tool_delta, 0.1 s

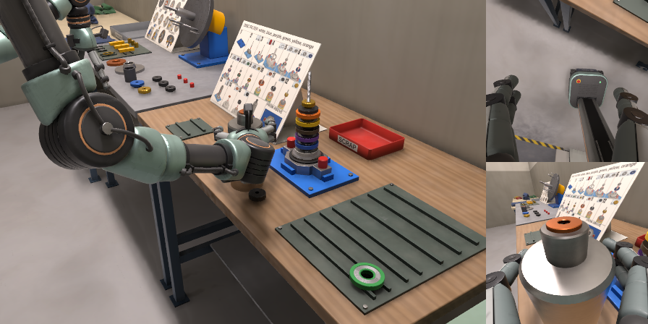R -10 419 930, -6 17 98, 100 0 6, 97, tips 0 -58 145, 12 56 146, -12 56 146. L -446 371 1196, 0 100 0, 76 0 -65, 126, tips 0 75 145, 12 -74 147, -12 -74 147. Base. Camera 550, -1 48 88, 100 3 0

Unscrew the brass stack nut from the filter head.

R503501463500499500484t500505500i500488499m500487499 L500500500500500500500
